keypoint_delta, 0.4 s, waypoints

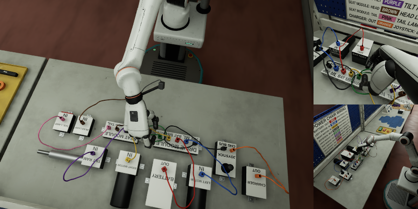R 5 822 199, 41 91 -7, -18 1 -98, 11, tips 24 43 155, 25 90 156, 9 62 106, -14 57 94, -30 56 85. Base. Camera 1790, 1 93 37, 100 -1 0

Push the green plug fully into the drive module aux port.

R499513500501500495502500504t500499500i500500500m500500500r500500499l501500499 B500500500
